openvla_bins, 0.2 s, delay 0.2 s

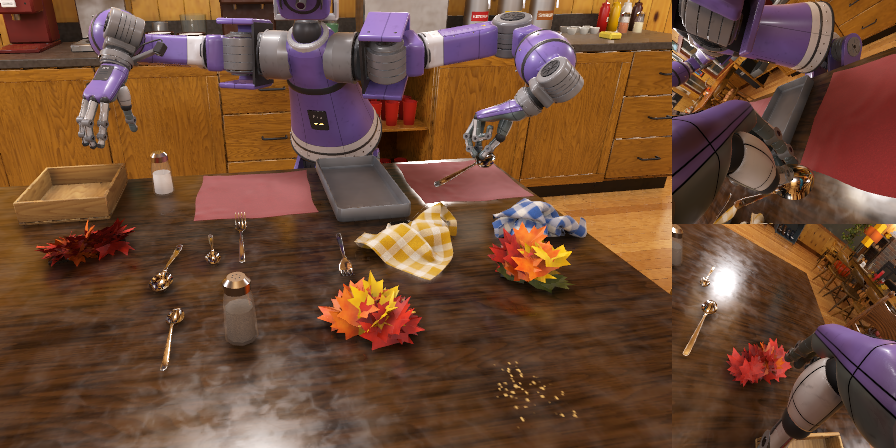R -455 -186 1084, 0 90 44, -26 42 -87, 96, tips 15 -12 123, 21 106 124, 4 106 125, -13 107 122. L 331 -159 1184, -23 90 38, 81 39 -44, 0, tips 14 -45 123, 24 -54 125, 6 -60 124, -10 -43 56. Base. Camera 1258, 0 -90 -44

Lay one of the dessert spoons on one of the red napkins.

128 128 128 128 128 128 255 128 128 128 128 128 128 128 128 128 128 128 128 137 121 149 128 140 134 0 128 125 126 128 129 128 128 128 128 128 128 128 128 128 128
